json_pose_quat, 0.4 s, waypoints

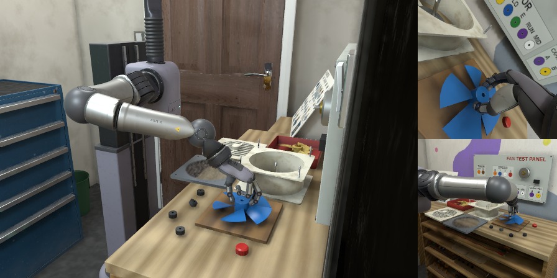R 496 -315 48, 4 1 -100, 99 15 4, 36, tips 13 15 104, 20 64 105, 6 64 105, -9 34 55. Base. Camera 717 -1015 463, -39 86 -33, 91 41 0
{"arm": {"position": [0.496, -0.315, 0.048], "rotation": [0.013, 0.650, 0.759, 0.016], "gripper": 0.036, "thumb": [0.013, 0.015, 0.104], "index": [0.020, 0.064, 0.105], "middle": [0.006, 0.064, 0.105], "ring": [-0.009, 0.034, 0.055]}, "base": [0.000, 0.000, 0.000]}

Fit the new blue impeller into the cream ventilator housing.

{"arm": {"position": [0.497, -0.315, 0.048], "rotation": [0.016, 0.647, 0.762, 0.014], "gripper": 0.019, "thumb": [0.013, 0.019, 0.104], "index": [0.020, 0.059, 0.105], "middle": [0.006, 0.059, 0.105]}}
